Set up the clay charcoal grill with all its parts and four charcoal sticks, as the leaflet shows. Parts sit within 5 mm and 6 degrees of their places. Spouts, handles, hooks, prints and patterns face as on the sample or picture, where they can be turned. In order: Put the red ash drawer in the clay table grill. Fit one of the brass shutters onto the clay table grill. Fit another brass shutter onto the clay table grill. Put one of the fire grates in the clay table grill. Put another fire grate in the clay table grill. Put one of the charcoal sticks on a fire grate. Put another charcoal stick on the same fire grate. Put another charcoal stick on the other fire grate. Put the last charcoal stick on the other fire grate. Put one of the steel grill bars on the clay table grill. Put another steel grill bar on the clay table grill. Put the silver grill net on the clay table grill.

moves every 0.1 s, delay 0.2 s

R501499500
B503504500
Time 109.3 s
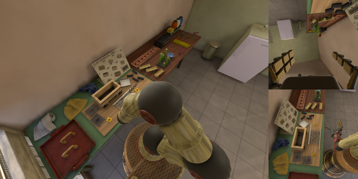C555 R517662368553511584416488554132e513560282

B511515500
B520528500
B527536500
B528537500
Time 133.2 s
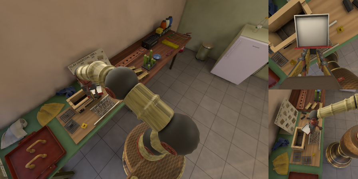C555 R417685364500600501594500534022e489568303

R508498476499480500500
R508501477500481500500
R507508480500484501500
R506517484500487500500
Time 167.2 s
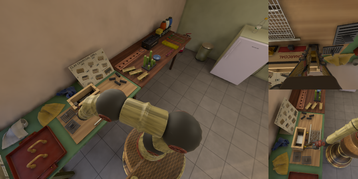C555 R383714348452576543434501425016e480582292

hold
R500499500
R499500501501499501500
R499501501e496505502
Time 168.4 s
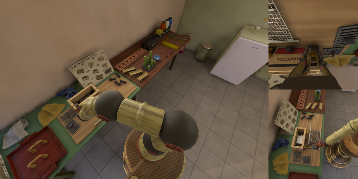C555 R382718348451575544434501425016e477585293

R501503500
R501503499
R502504499
R502504499
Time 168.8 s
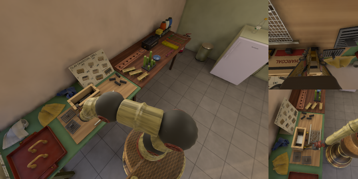C555 R382721348451575544434501425016e477587293

R502503500
R501502500
R502502500
hold
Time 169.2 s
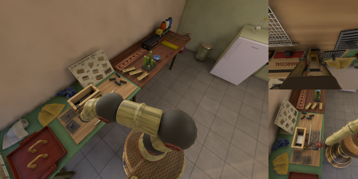C555 R382723348451575544434501425016e477589293

hold
R501498500
hold
hold
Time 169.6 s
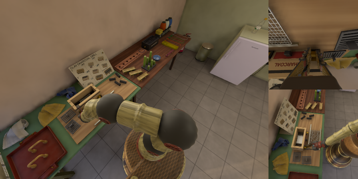C555 R382723348450575544434501425016e477590293

hold
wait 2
R502498500500500500516
hold
hold
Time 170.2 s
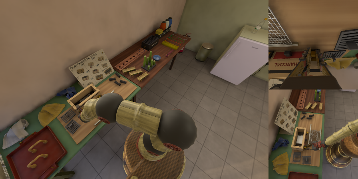C555 R382723348451575544434501425016e477590293

hold
hold
hold
hold
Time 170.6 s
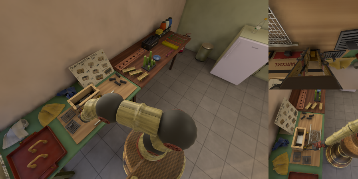C555 R382723348451575544434501425030e477589293

hold
R502497499
R503495498
R505491496499501500500
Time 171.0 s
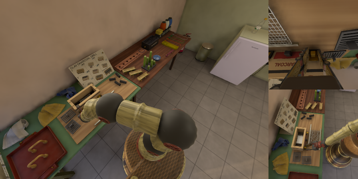C555 R382723348451575544434501425032e477589293

R506487494499502500500
R505485492499504501500
R503484491499506502500
R500486489499510502500
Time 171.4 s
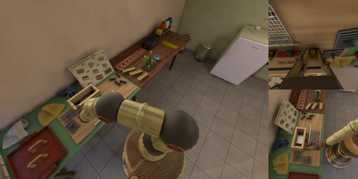C555 R384720346451575544433500426032e478586292

R496489489498513503500
R493493489497516503500
R492494490495517502500
R492495490494518501500
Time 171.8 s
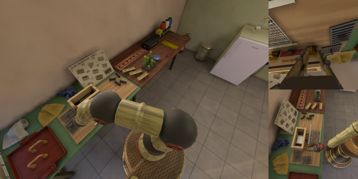C555 R382715342455575549423495437032e475581290

R492495491494518501500
R492496491493518501500
R492495491492517501500
R493496491490516501500
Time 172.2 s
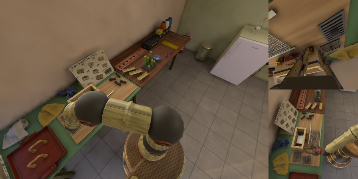C555 R379714338467578553409489459032e466578288

R493495491489516501500
R493496491489516500500
R494496491488515500500
R494497491487514500500
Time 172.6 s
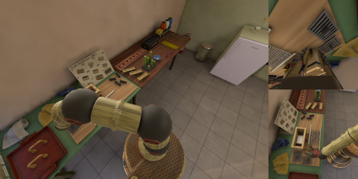C555 R375713334478585547403484483032e458574288

R494496492487514501500
R494496492486513501500
R495496492485513501500
R495496493485512501500
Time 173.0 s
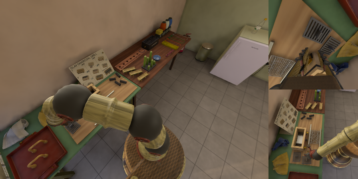C555 R373712330486593535402483506032e453572290

R495497492485512501500
R495496492484511501500
R495496492483510501500
R495496493483510502500
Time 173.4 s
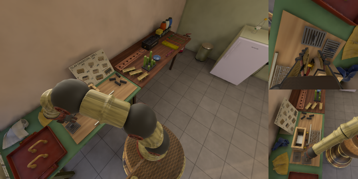C555 R370711327489598517405485527032e450571294

R494496493483510502500
R495496493483509502500
R495497492483509503500
R495496493485508503500
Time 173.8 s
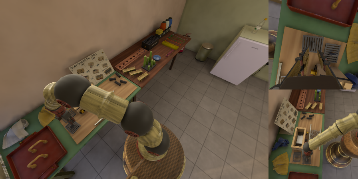C555 R367710324488599495410491543032e450572300

R497496494487506503500
R498497496489505502500
R499497497492503502500
R500498498496502501500
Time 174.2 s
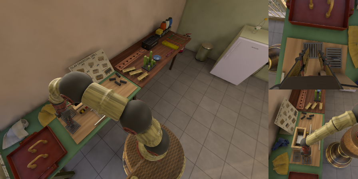C555 R364710321482596477415497553032e450574306

hold
hold
R502498500
hold
hold
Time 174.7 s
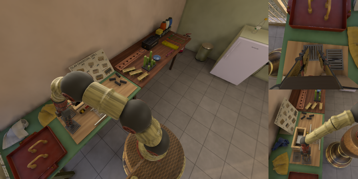C555 R364710320481594472417499555032e450575307

R502504500
R502511499
R502521499499500500500
R501526499
R501526500
